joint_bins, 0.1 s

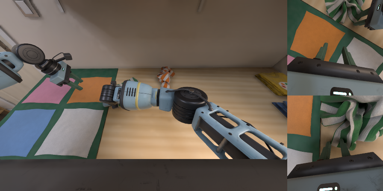R joints 98 -13 -95 65 51 -72 68, 528 169 797, 40 11 -91, 29 -96 0, 29. L joints 111 63 -84 91 100 -72 -47, 563 349 933, 19 -33 -93, -95 -31 -8, 47. Torso joints 406. Base. Head 0 52. Camera 189 0 1305, 62 0 -78, 0 -100 0

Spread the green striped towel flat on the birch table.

128 128 128 128 128 128 128 47 128 128 128 128 128 128 128 108 128 128 128 128 128 128
